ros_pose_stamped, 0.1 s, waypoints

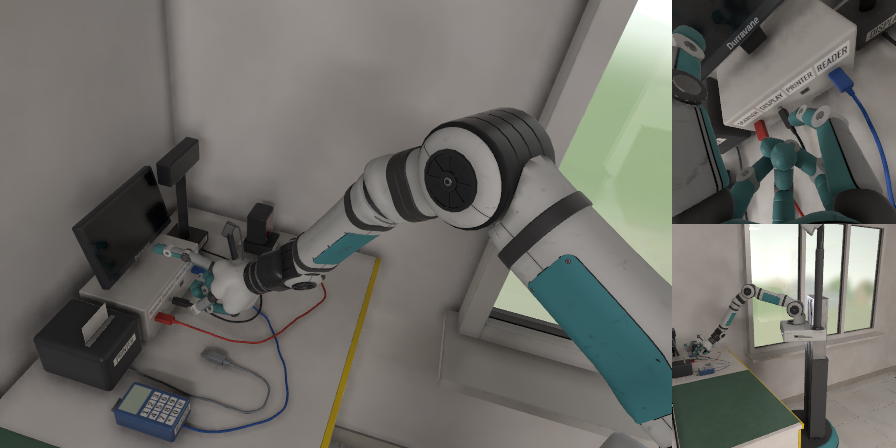R 810 -46 66, 72 33 -62, -56 -25 -79, 85, tips 0 -114 131, 21 -6 146, -9 -13 115, 13 -18 89, -9 20 139. Base. Camera 267 346 762, 44 -67 -60, -77 -62 13
pose: {position: {x: 0.8100, y: -0.0456, z: 0.0659}, orientation: {x: -0.756, y: 0.486, z: -0.236, w: 0.369}}
gripper: {position: 0.0853}
thumb: {thumb_x: 0.0000, thumb_y: -0.1142, thumb_z: 0.1312}
index: {index_x: 0.0211, index_y: -0.0061, index_z: 0.1464}
middle: {middle_x: -0.0090, middle_y: -0.0128, middle_z: 0.1145}
ring: {ring_x: 0.0128, ring_y: -0.0179, ring_z: 0.0888}
little: {little_x: -0.0087, little_y: 0.0196, little_z: 0.1395}
base: {forward: 0.0000, left: 0.0000, turn_left: 0.000}

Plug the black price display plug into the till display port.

pose: {position: {x: 0.8042, y: -0.0533, z: 0.0652}, orientation: {x: -0.743, y: 0.479, z: -0.250, w: 0.395}}
gripper: {position: 0.0862}
thumb: {thumb_x: 0.0000, thumb_y: -0.1134, thumb_z: 0.1315}
index: {index_x: 0.0211, index_y: -0.0069, index_z: 0.1463}
middle: {middle_x: -0.0111, middle_y: -0.0156, middle_z: 0.1086}
ring: {ring_x: 0.0119, ring_y: -0.0169, ring_z: 0.0928}
little: {little_x: -0.0083, little_y: 0.0195, little_z: 0.1393}
base: {forward: 0.0003, left: -0.0005, turn_left: 0.000}
